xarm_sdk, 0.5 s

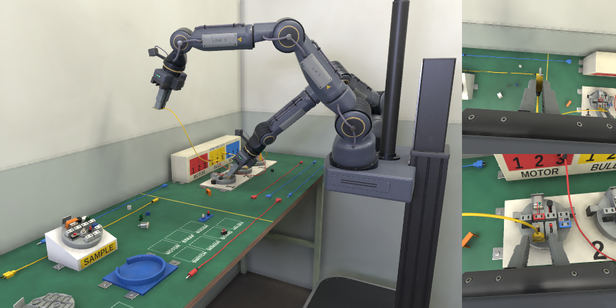R 524 170 52, 64 0 -77, 0 -100 0, 30. L 625 470 351, 46 0 -89, -1 -100 -1, 9. Base. Camera -164 1402 483, 48 -85 -24, -87 -49 -1
right.set_servo_cartesian([524.4, 169.7, 52.5, -179.8, -39.9, -0.1])
right.set_gripper_position(230)
left.set_servo_cartesian([624.8, 469.8, 351.2, -179.3, -27.3, -1.1])
left.set_gripper_position(71)
base.move(0.0, 0.0, 0.0)

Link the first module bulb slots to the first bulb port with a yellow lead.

right.set_servo_cartesian([486.1, 168.0, 90.6, -179.9, -39.9, -0.1])
right.set_gripper_position(260)
left.set_servo_cartesian([626.5, 399.0, 314.4, -179.3, -27.3, -1.1])
left.set_gripper_position(0)
base.move(0.0, -0.1, 0.0)
